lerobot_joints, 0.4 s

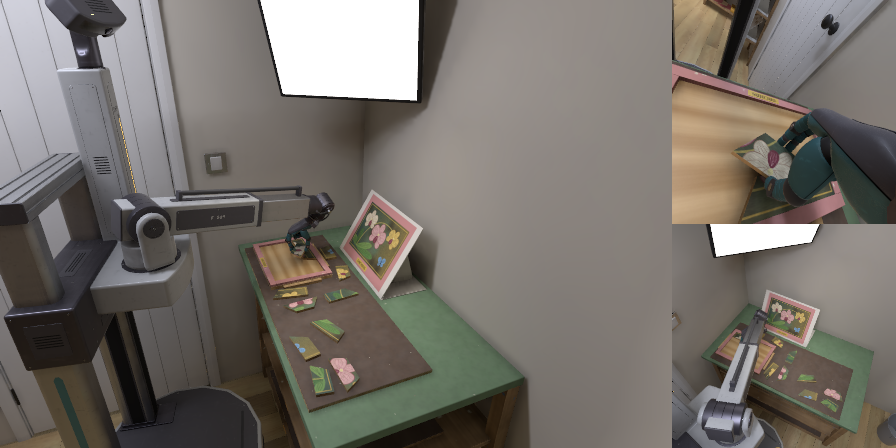R joints -29 79 186 29 -101 -127, 513 352 74, 1 0 -100, -92 40 -1, 45, tips 15 15 122, 23 74 123, 6 74 123, -8 28 64, -16 31 56. Torso joints 706. Base. Camera 378 -1110 868, 18 89 -42, 98 -20 0
{"j1.pos": -29.3, "j2.pos": 78.8, "j3.pos": 186.2, "j4.pos": 28.9, "j5.pos": -101.1, "j6.pos": -127.2, "grip.pos": 48, "thumb_x.pos": 15.0, "thumb_y.pos": 14.7, "thumb_z.pos": 122.1, "index_x.pos": 23.5, "index_y.pos": 74.2, "index_z.pos": 122.9, "middle_x.pos": 6.2, "middle_y.pos": 74.3, "middle_z.pos": 122.9, "ring_x.pos": -7.6, "ring_y.pos": 28.3, "ring_z.pos": 64.5, "little_x.pos": -16.5, "little_y.pos": 30.5, "little_z.pos": 56.3, "t1.pos": 706.0, "forward.pos": 0.0, "left.pos": 0.0, "turn_left.pos": 0.0}

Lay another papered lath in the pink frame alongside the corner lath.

{"j1.pos": -40.8, "j2.pos": 78.7, "j3.pos": 230.6, "j4.pos": 21.3, "j5.pos": -109.1, "j6.pos": -143.7, "grip.pos": 32, "thumb_x.pos": 16.0, "thumb_y.pos": 32.1, "thumb_z.pos": 119.0, "index_x.pos": 22.6, "index_y.pos": 65.9, "index_z.pos": 121.9, "middle_x.pos": 6.0, "middle_y.pos": 65.6, "middle_z.pos": 120.8, "ring_x.pos": -7.8, "ring_y.pos": 28.4, "ring_z.pos": 63.2, "little_x.pos": -16.2, "little_y.pos": 30.8, "little_z.pos": 57.5, "t1.pos": 706.0, "forward.pos": 0.0, "left.pos": -0.3, "turn_left.pos": 0.0}
